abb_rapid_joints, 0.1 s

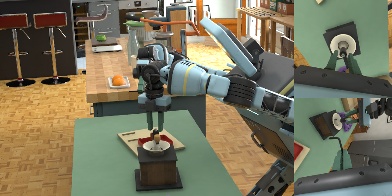R joints 149 60 -88 105 117 -50 80, 576 -176 1069, 47 71 -52, 28 44 85, 4. L joints 153 7 -103 55 117 -98 88, 616 61 994, 0 -1 -100, -66 75 -1, 30. Torso joints 262. Base. Camera 1257 1610 1626, -35 -89 -30, -92 38 -4
T_ROB_R: MoveAbsJ [149.4,59.6,-88.4,105.4,116.8,-49.6,79.9], vmax, fine, tool0;
T_ROB_R: g_MoveTo 4.4;
T_ROB_L: MoveAbsJ [152.9,7.0,-102.6,54.7,117.1,-98.1,88.4], vmax, fine, tool0;
T_ROB_L: g_MoveTo 29.8;
Set_torso [261.6];
Set_base [0.0,0.0,0.0];

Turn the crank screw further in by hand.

T_ROB_R: MoveAbsJ [149.3,59.6,-88.5,105.4,116.8,-49.5,79.9], vmax, fine, tool0;
T_ROB_R: g_MoveTo 0.0;
T_ROB_L: MoveAbsJ [154.5,6.6,-106.3,54.7,120.5,-96.4,117.4], vmax, fine, tool0;
